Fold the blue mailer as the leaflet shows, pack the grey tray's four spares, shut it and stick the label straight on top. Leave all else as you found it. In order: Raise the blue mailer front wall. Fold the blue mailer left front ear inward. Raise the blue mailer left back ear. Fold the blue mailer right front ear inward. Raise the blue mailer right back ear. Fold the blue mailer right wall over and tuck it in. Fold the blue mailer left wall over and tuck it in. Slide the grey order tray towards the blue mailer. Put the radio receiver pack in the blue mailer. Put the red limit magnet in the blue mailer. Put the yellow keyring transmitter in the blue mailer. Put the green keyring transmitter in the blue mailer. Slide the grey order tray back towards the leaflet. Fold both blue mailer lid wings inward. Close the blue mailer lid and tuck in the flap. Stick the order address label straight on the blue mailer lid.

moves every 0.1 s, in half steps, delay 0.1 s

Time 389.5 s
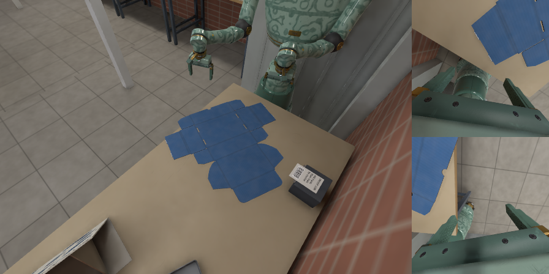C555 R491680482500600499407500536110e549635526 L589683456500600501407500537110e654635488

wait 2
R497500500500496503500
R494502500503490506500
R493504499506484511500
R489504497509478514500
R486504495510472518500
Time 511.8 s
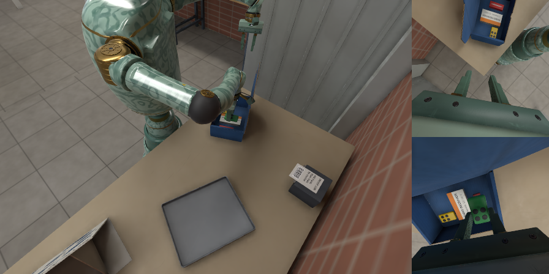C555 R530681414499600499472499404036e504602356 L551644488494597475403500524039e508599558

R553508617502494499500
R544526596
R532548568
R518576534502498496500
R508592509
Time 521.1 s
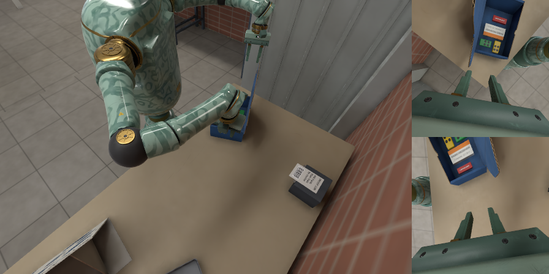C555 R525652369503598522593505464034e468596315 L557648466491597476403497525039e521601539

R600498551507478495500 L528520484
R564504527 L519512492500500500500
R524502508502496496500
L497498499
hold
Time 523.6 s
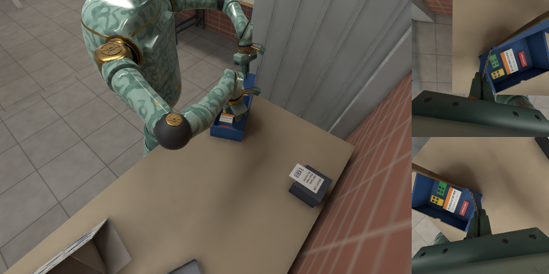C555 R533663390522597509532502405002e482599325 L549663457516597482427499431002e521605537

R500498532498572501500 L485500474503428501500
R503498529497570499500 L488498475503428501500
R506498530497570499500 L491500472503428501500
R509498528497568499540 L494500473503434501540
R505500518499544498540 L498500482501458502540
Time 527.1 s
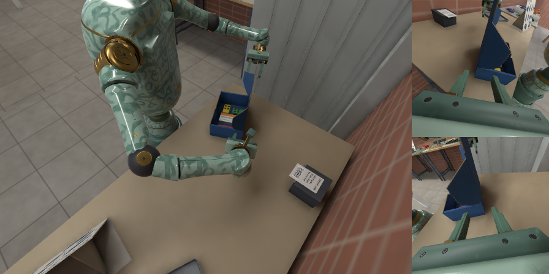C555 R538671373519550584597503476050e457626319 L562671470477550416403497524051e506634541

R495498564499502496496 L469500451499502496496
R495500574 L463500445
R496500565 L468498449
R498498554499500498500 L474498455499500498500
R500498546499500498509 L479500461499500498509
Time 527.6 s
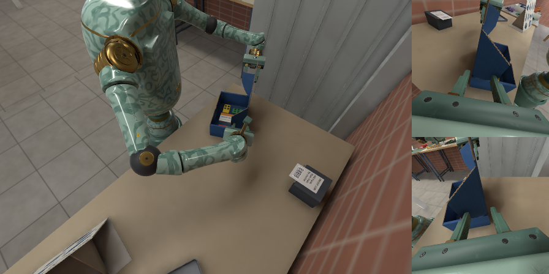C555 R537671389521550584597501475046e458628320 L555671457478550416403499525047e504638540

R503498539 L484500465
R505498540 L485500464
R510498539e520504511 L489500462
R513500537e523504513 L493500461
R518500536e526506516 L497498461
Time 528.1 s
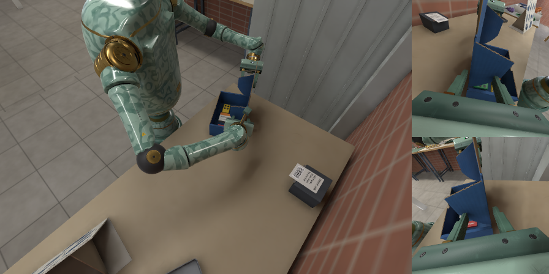C555 R539671399521550584597500475055e463630323 L551671448478550416403500525056e504640537

R521500534500500500488 L502498460500500500487
R526498528 L508498463
R529500521500502500460 L514500467500500500460
R519500514500502500460 L510500479500500500460
R506502508500500500486 L502502489500500500493
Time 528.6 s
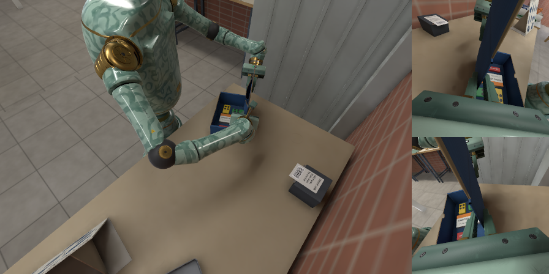C555 R545671405521550584597501476009e469632328 L554671440478550417403500526007e508640530

R503500505 L495500493
R502500503
R498500504498504494500 L492500496497500495500
R495500506497504488500 L488500496497500488500
R492502506496504483500 L483500497495500486500
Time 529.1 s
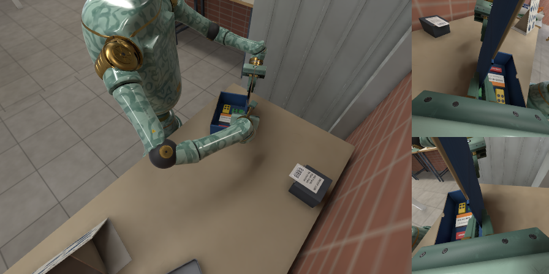C555 R544671405522550584597496477008e468632328 L553671440480550416403504525008e507641531

R493502507496504483500 L486500497495500486500
R495502506496504483500 L486500497494500485500
R495502506497504485500 L486500497494500485500
R492502506497504485500 L485502496495500486500
R492502506497504485500 L485502496494500487500
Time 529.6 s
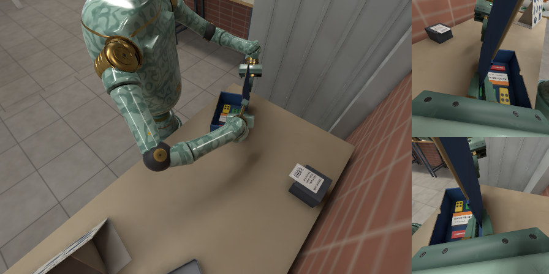C555 R542671406528549582596483477008e464633326 L551671440487550414405517525008e503643534

R496502505498504489500 L488500496
L492500496498500497500
hold
hold
L488502496498500501516
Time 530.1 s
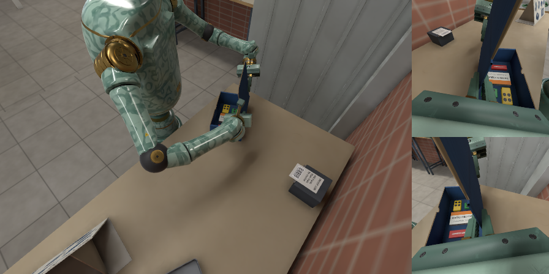C555 R541671406531549582595478478008e462633325 L550671441489549414406523525008e500645536

L479502502498498501500
L480504521
L484506540500498500521
L493506553
L501502555500500500506
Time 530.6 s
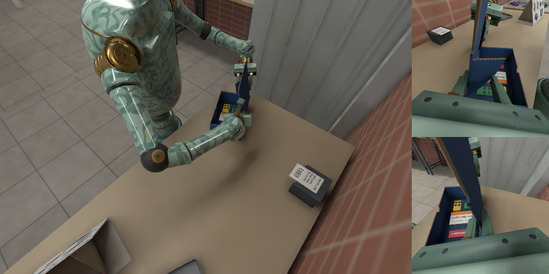C555 R541671407530549582595478478008e463634326 L547672447491549413405523523046e496645541

L508500555
L514496553
L527480547506500501500
L538456535508500502503
L551428521514498503500
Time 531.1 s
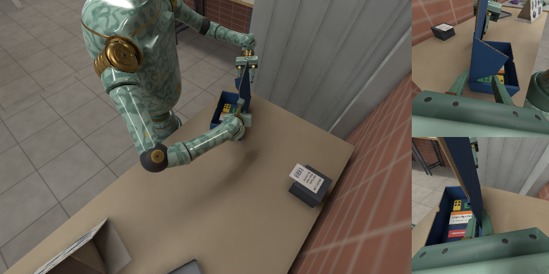C555 R542671407532549581595478476008e462634325 L552668459490551415405521524056e497639547

L554408512519498504495
L542398493524498503500
L524400474525498505493
L498410448525496505500
L478422425524496503495
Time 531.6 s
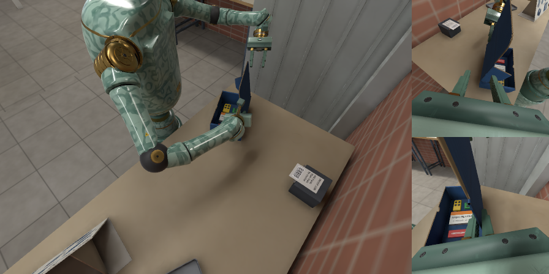C555 R542671407532549581595478476008e462634325 L560643455490567427404513525045e513623542

L466442407524498503500
L462460395524498503495
L461480386524498503500
L462492381522498504489
L463498378522496504500
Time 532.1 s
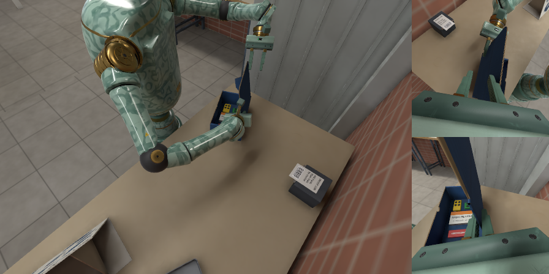C555 R542671407532549581594478476008e462634325 L551634427489581443403504525024e526612521

L466498386521496503500
L477498426514498500500
hold
hold
L501500504498500501500
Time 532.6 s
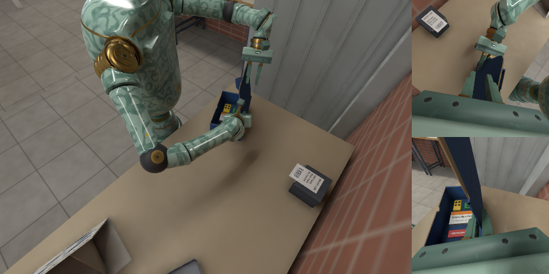C555 R542671406532549581594478476008e462634325 L546634411489587452403501524024e529606504

hold
L497500499
L485504506504504499500
L471510510509508499504
L469514511514506495500
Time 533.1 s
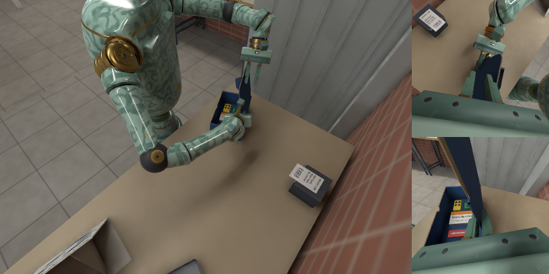C555 R542671406532549581594478476008e462634325 L543635412487588455404500527028e529606505

L474518508520504494512
L478524507524502493500
L482528505525500495514
L488536503527500494500
L491538504526500492512
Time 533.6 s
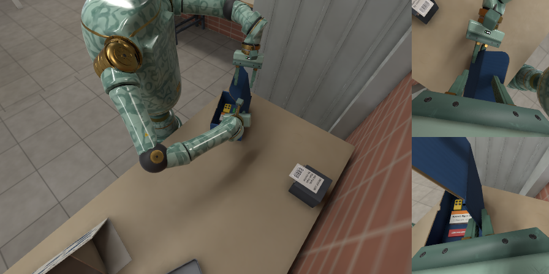C555 R541671407532549581595477477008e462634325 L538641414492596474404500528053e530600499

L492542503528500491500
L489542502526500492505
L489544502524500493500
R502498499501504502516 L488544503522500493500
R498498501502506503500 L491544501515500494500
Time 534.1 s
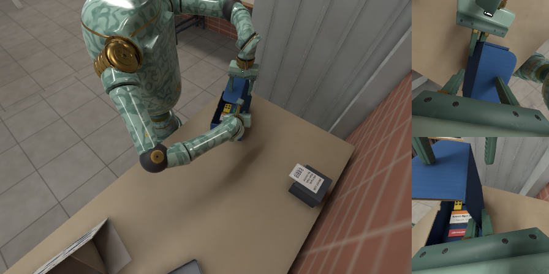C555 R541671407532549581594477476013e462634325 L536651414499600496404500528070e529598489

R493500500503508505500 L496544501508500497494
R480502489 L497532499
R472504473498504501521 L496516501500500500492
R470502460
R474500455500500500507
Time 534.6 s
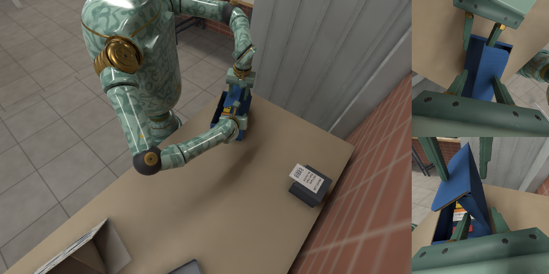C555 R537672403535549580594479472045e458633323 L535657415499600500404499528056e528601488

R482500452
R490502454501498502500
R508512456502498506500 L500504500
R529524461503496512493 L498504501
R553542468506494520500e560518534 L496506501
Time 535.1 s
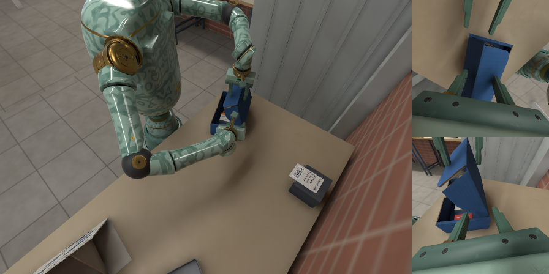C555 R536675390531550581595483474045e453631320 L534657415499600500404499528056e528601488

R569556477507492524468e588524554 L496508501
R564558502505492521500 L496508501
R549556525503494515484 L496508501
R530548547501498509500 L494506502
R517544564 L494506502
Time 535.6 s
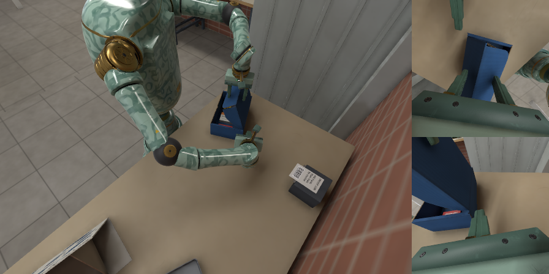C555 R550688390519549585598499479000e470637333 L533658415499600500404499528056e528601488

R508542569 L494506502
R505538564 L496506501
R503522539
R500508514
hold
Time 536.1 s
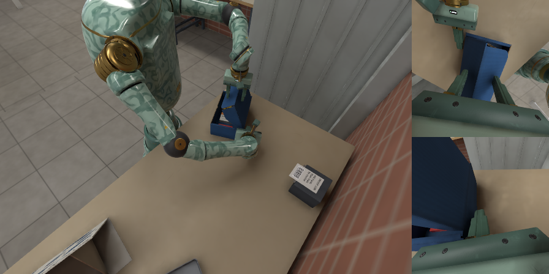C555 R552696405518550585598500479000e476643344 L532659415499600500404499528056e528602488

hold
R500498500
hold
L494510502499500496500
R496500501 L483520504497500492500
R494500502 L476528507497500488503
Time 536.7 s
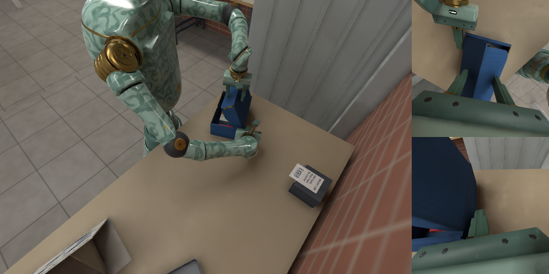C555 R552696405518550585598500479000e475643344 L531661416502600499404502528056e528603489

R494498502 L476532507497500488500
R496498501 L476534507495500486500
L478534507496500483500
L480534506495500482500
L482534505495500482500
